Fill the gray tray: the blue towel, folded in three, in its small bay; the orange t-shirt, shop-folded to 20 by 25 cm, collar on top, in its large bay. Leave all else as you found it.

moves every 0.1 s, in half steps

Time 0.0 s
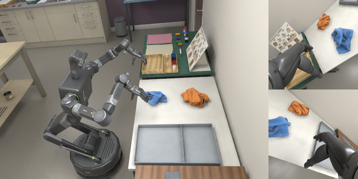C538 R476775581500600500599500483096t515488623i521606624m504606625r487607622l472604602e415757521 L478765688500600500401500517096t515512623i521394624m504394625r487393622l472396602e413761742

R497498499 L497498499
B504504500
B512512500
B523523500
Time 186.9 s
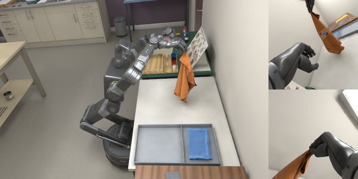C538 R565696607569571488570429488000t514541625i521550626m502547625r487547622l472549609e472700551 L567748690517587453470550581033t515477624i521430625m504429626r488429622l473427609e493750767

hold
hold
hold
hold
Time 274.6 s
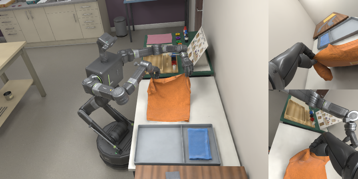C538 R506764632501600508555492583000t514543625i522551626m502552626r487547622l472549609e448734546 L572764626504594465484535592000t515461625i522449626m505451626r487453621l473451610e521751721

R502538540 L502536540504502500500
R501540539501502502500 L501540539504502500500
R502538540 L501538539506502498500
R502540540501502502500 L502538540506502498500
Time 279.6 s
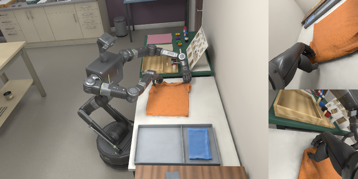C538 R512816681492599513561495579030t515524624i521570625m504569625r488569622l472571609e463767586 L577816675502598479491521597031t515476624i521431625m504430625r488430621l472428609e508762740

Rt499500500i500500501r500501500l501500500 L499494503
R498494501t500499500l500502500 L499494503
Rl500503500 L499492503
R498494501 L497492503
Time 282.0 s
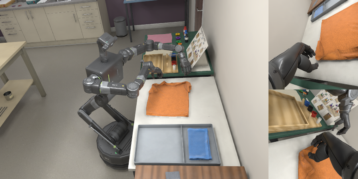C538 R513796677492599512581500558029t515525624i521569626m504569625r488570622l472572609e465755584 L577797682501600491468509594031t515476624i521431625m504430625r488430621l472428609e504753747

R500472459494520501500e501448478 L490472498505484502500
R499474452494520502500e500452474 L490472498505484502500
R500472448494520502500e497460473 L491470495505484502500
R502472443494522502500 L490470496503484503500
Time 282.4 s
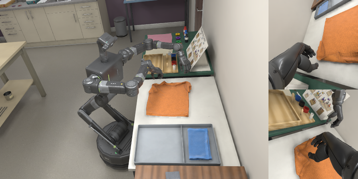C538 R513791667492599509589503546029t515525624i521569626m504569625r488570622l472572609e465746578 L575792682500600495458505591031t515476624i521431625m504430625r488430621l472428609e503750749

R502472438494520501500 L487472495503484503500
R503472436496520500500 L487472495505484502500
R502472429496520502500 L486472493505484502500
R503472425494520502500e485468459 L486470493505484502500
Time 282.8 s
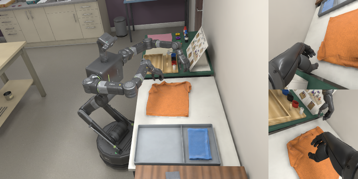C538 R514786654493599507595505532029t515525624i521569626m504569625r488570622l472572609e463742570 L573787681499600498448501585031t515476624i521431625m504430625r488430621l472428609e502749750

R503474420494520502500e480448458 L486470493505484502500e499486503
R503474416494520502500e477450456 L485472491505484502500
R504474412494520502500e473464453 L485470489503484503500
R504474407494520502500 L484472487503484503500
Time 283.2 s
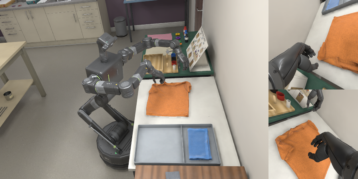C538 R515782639492600505598507520029t515525624i521569626m504569625r488570622l472572609e458734560 L571782680497600500440498580031t515476624i521431625m504430625r488430621l472428609e502747750

R504474403494522501500 L483470486505484502500
R505474400494522501500 L482470484505484502500
R504474396494520502500 L482470484505484502500
R504472392494520502500 L481470482505484502500
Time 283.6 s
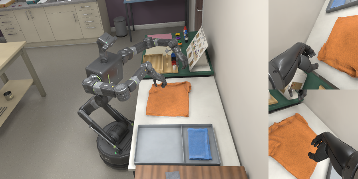C538 R517776617491600503600508504029t515525624i521569626m504569625r488570622l472572609e451731550 L568776677495600503430494571031t515476624i521431625m504430625r488430621l472428609e503746749

R504474387494520502500 L479470481505484502500
R505476385494520501500 L478468479503484503500
R503482410496516502500 L482474484503486501500
R500488454
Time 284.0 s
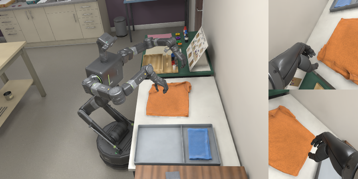C538 R518773597491600501599509492029t515525624i521569626m504569625r488570622l472572609e444729541 L564771673494600505423492564031t515476624i521431625m504430625r488430621l472428609e505746746

L497496497
hold
hold
hold
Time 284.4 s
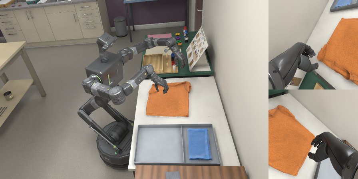C538 R518772597490600501599510492029t515525624i521569626m504569625r488570622l472572609e443729541 L565772673494600505423492564031t515476624i521431625m504430625r488430621l472428609e506746746

hold
L495498498
hold
hold
hold
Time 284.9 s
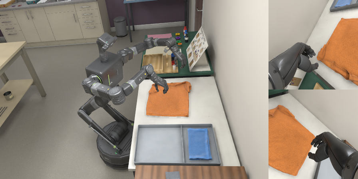C538 R518772597490600501599510492029t515525624i521569626m504569625r488570622l472572609e443729541 L564772673494600505423492564031t515476624i521431625m504430625r488430621l472428609e506746746

R497498499 L497496497
R497498497 L498496494500502500500 B500500501
R495498493499502498500 L498496490 B500500503
R492498491 L499498487500502500500 B500500506
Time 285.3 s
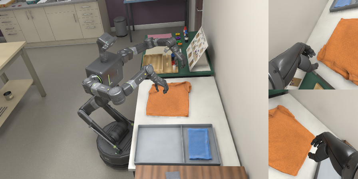C538 R518772597491600500599509491029t515525624i521569626m504569625r488570622l472572609e443729541 L564772673493600505424492564031t515476624i521431625m504430625r488430621l472428609e506746746

R490498487500504500500 L498498481500504500500 B500500508
R488498483500504500500 L501498476 B500500510
R487498479500506500500 L500496470500506500500 B501500512
R485498476500506500500 L500496465500506500500 B501501514
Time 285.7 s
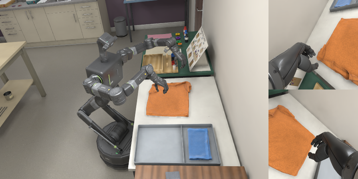C538 R518772597491600500599509492029t515525624i521569626m504569625r488570622l472572609e445729540 L564772673493600505423491564031t515476624i521431625m504430625r488430621l472428609e506747746

R484498472500508500500 L501496461500506500500 B500501516
R483498470500508500500 L502498458500508500500 B500500517
R478496468500508500500 L499496457499508498500 B501500519
R478496464500508500500 L500496450499508498500 B501501520
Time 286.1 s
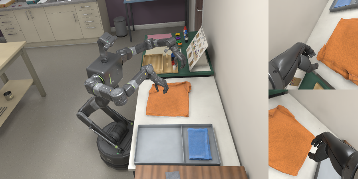C538 R518772597491600500599509491029t515525624i521569626m504569625r488570622l472572609e447730538 L564772673494600505423492564031t515476624i521431625m504430625r488430621l472428609e506748745

R479498461500508500500 L504498448500508500500 B500501521
R478498464500510500500 L504498448500510500500 B500500522
R475498463500510500500 L501496445500510500500 B501500524
R474498459500510500500 L501496441502510499500 B501501524
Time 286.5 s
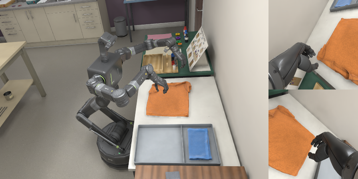C538 R518772597491600500599509492029t515525624i521569626m504569625r488570622l472572609e450730536 L564772673493600505423491564031t515476624i521431625m504430625r488430621l472428609e505749744

R476498458500510500500 L503498440502510499500 B501501524
R476498460500510500500 L503498442499512498500 B501500524
R476498460500510500500e470496476 L502496443499512498500e524496464 B501500524
R476498458500510500500 L501496441500510500500 B500501524
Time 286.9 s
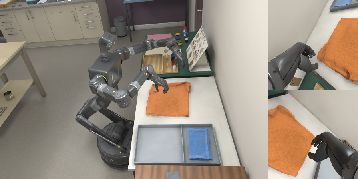C538 R518772597491600500599509492029t515525624i521569626m504569625r488570622l472572609e453731534 L564772673494600506424491564031t515476624i521431625m504430625r488430621l472428609e504749744

R476498458500510500500 L502496443500510500500 B500501523
R475498463500510500500 L502498445500510500500 B501500523
R477498462500510500500 L503498446499510498500 B501500522
R480498463500510500500 L503498446500508500500 B501501521
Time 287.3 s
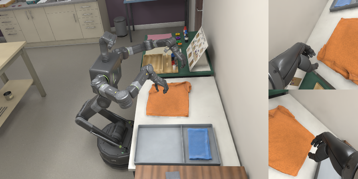C538 R518772597491600501599509492029t515525624i521569626m504569625r488570622l472572609e455731532 L564772673493600506424491564031t515476624i521431625m504430625r488430621l472428609e503749742

R481498465500508500500 L501498452500508500500 B500501520
R481498471500508500500 L502498458500508500500 B500500518
R482498473500508500500 L501498462499508498500 B500500517
R485498474500506500500 L500496463499506498500 B501500515
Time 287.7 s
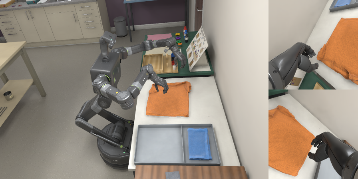C538 R518772597491600501599509491029t515525624i521569626m504569625r488570622l472572609e457731531 L564772673494600506424491564031t515476624i521431625m504430625r488430621l472428609e502749741

R486498478500506500500 L501498467500504500500 B501501513
R488498481 L501498471500504500500 B500501511
R489498485500504500500 L500498478500504500500 B500500509
R491498489 L498496486 B500500507
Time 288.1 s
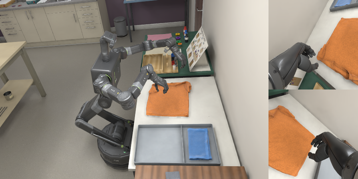C538 R518772597491600501599509492029t515525624i521569626m504569625r488570622l472572609e459732530 L564772673493600506423491564031t515476624i521431625m504430625r488430621l472428609e501749741

R493498490500502500500 L499496487500502500500 B500500505
hold
hold
hold
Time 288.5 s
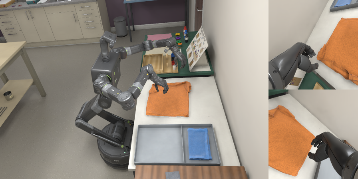C538 R518772597491600501599509492029t515525624i521569626m504569625r488570622l472572609e459732530 L564772673493600506423491564031t515476624i521431625m504430625r488430621l472428609e501749740

L486510502499496498500t500504500i500496500m500496500r500496500l500496500
L471522504499492498500t500507500i500493500m500493500r500493500l500493500
L453540507498486496500
L440552508498482496500
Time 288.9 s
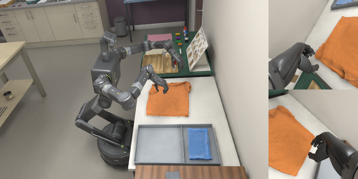C538 R518772597491600501599509492029t515525624i521569626m504569625r488570622l472572609e459732530 L558777673495600505419493558043t515482624i521424625m504424625r488424621l472422609e498751745

L434558509497480497500
L434558509497480497500
L434558509498480494500
L433560507498480494500
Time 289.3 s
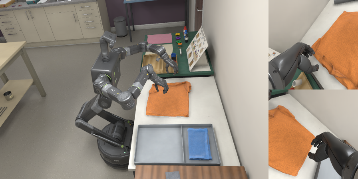C538 R518772597491600501599509492029t515525624i521569626m504569625r488570622l472572609e459732530 L545789675498600502412497547044t515483624i521424625m504423625r488423621l472421609e491757753

L433560507498480496500
L438556507497482497500
L447548508498484496500
L459534507499488498500
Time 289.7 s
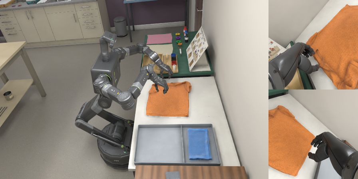C538 R518772597491600501599509492029t515525624i521569626m504569625r488570622l472572609e459732530 L534800676500600500407500536044t515483624i521424625m504423625r488423621l472421609e485763759

L477518501
L491506499500498500500
hold
hold
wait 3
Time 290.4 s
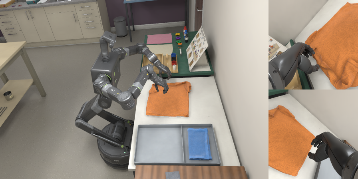C538 R518772597491600501599509492029t515525624i521569626m504569625r488570622l472572609e459732530 L533802676500600500406500534044t515483624i521424625m504423625r488423621l472421609e484764759

L499498503
hold
L499498503
hold
hold
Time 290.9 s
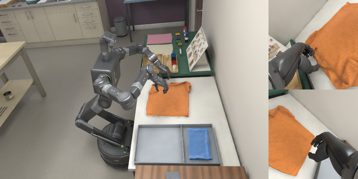C538 R518772597491600501599509492029t515525624i521569626m504569625r488570622l472572609e459732530 L533802677500600500406500534044t515483624i521424625m504423625r488423621l472421609e484764760

L498508501e499496503
L498520501
L496536502
L496548500
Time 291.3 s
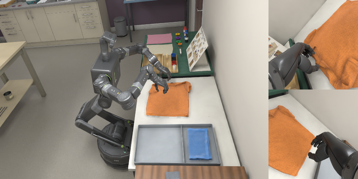C538 R518772597491600501599509492029t515525624i521569626m504569625r488570622l472572609e459732530 L532807677500600500406500534044t515483624i521424625m504423625r488423621l472421609e483764760

L494554501
L496552500
L496542500
L496530500
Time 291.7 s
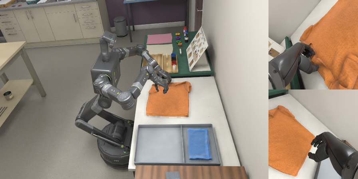C538 R518772597491600501599509492029t515525624i521569626m504569625r488570622l472572609e459732530 L532817677500600500406500534044t515483624i521424625m504423625r488423621l472421609e481769760

L497516499
hold
hold
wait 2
Lt500495500i500504500m500505500r500505500l500506500
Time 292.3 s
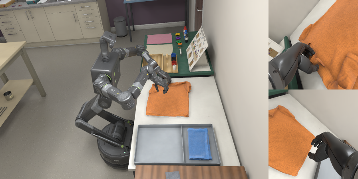C538 R518772597491600501599509492029t515525624i521569626m504569625r488570622l472572609e459732530 L532818677500600500406500534044t515483624i521424625m504424625r488423621l472421609e481770760

hold
Lt500495500i500504500m500505500l500506500
Lt500496500i500504500m500505500r500504500l500506500
Lm500505500r500504500l500505500
